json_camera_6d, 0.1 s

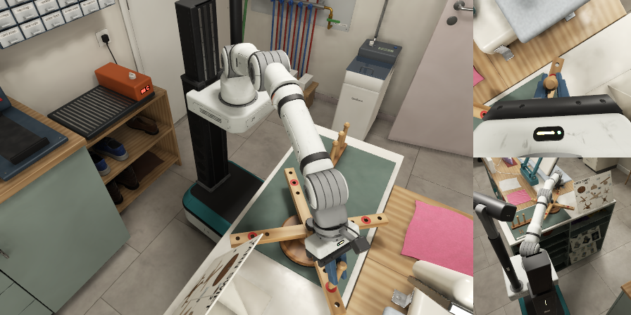R 224 262 690, 23 90 38, -87 36 -34, 15. Base. Camera 820, -2 -70 -71
{"arm": {"position": [0.224, 0.262, 0.690], "rotation": [0.445, 0.254, -0.859, -0.867, 0.364, -0.341], "gripper": 0.015}, "base": [0.000, 0.000, 0.000]}

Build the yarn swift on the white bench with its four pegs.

{"arm": {"position": [0.224, 0.266, 0.694], "rotation": [0.445, 0.256, -0.858, -0.867, 0.365, -0.341], "gripper": 0.000}, "base": [0.000, 0.000, 0.000]}
